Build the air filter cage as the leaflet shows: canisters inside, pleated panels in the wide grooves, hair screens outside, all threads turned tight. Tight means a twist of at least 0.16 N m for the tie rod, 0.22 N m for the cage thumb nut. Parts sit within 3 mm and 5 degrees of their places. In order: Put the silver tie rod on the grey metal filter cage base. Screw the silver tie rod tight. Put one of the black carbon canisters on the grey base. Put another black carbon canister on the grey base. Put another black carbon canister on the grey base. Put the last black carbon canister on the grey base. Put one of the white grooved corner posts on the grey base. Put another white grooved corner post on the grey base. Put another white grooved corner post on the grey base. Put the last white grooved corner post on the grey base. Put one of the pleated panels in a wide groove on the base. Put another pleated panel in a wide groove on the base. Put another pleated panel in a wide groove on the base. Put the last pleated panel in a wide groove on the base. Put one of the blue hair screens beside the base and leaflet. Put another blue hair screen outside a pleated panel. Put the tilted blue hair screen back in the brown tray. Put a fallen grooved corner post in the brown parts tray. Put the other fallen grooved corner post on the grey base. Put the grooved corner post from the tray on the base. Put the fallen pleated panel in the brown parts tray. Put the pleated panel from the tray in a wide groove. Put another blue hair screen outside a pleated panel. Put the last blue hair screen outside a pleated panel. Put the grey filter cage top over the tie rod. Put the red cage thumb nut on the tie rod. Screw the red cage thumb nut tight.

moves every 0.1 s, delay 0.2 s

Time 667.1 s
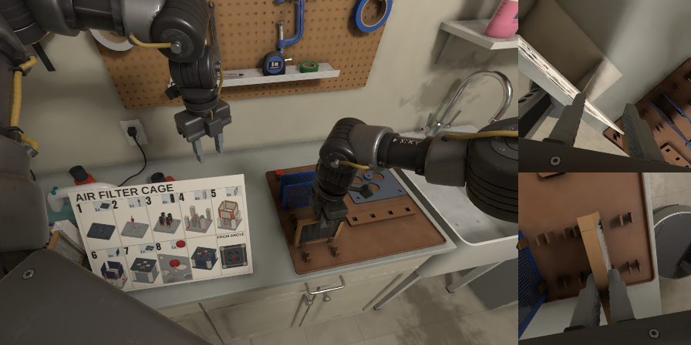C546 R544648342500600500520500402011e579551300 L471599360499600501574501567044e415513343 E525546

R500505500
hold
hold
hold
hold
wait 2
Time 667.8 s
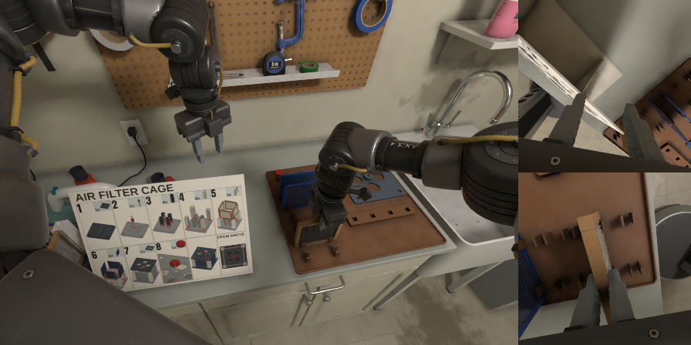C546 R545649343500600500520500402011e579552300 L471599360499600501574501567044e415513343 E525546

hold
hold
R500500500500500500519
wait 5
R500496499
R500486499
R501474499
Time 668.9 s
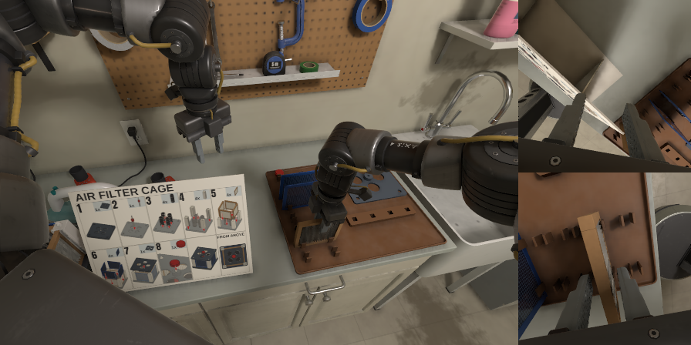C546 R544649343500600500520500402030e579552300 L471599360499600501574501567044e415513343 E525546

R503466498
R507463492
R517465479500501500500
R528467468500502500500
R535469460500503501500e551471477
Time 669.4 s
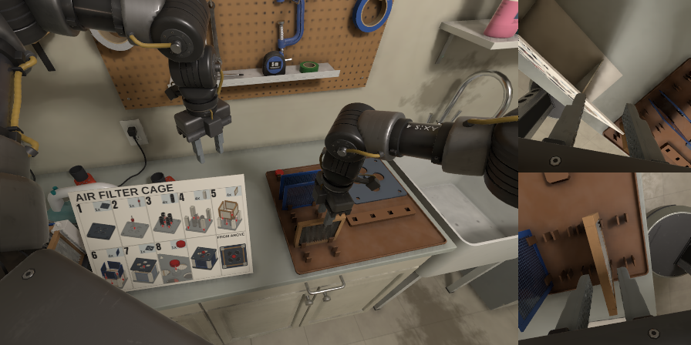C546 R547635340500600500520500402030e587541298 L471599360499600501574501567044e415513343 E525546

R538469457499504501500e548464472
R539472455499505500500e545466469
R538474454499505500500e545474466 L503500498500499500496
R538477453499505500500e545481463 L513501495500494500500e514490500
R540480452499505500500e545484459 L527501491500488500500e527488502
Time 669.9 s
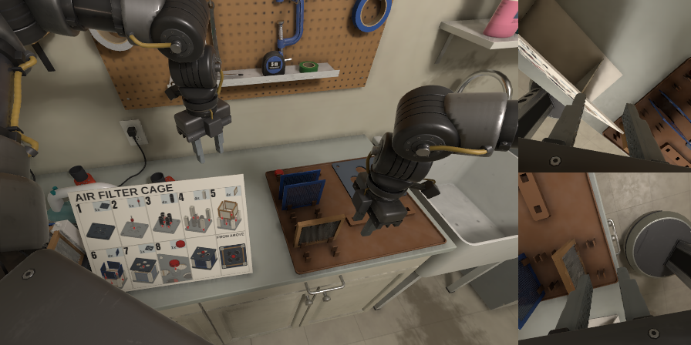C546 R564619320500600501513501401030e611525283 L471599360499600501574501567044e415513343 E525546

R542484452499505500500e543487456 L544501486500482500500e539491506
R544486451499505500500e541490452 L556502482500478500500e548497508
R544488451499505500500e537486448 L561503481500476500500e555500507
R542488451499505500500e533483443 L561504480500476499500e557502505
R540488451499504500500e531488440 L560506480500476499500e557505503
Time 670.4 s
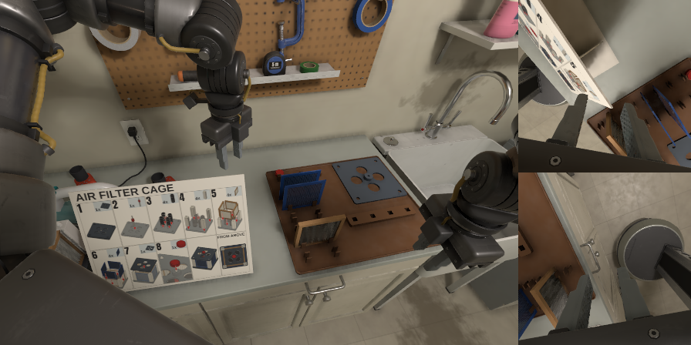C546 R584610296500600501505501400030e633518260 L490600354498600500553501585040e436510346 E525546

R540488450499504500500e531497436 L558512480500476499500e557510501
R541489451499505500500e528503432 L555522482500476499500
R542489452499505500500e521501430 L550533483500476499500
R540490454499505500500e515502430 L542540487500476499500
R535490459499505500500e511508437 L531542490501477499500
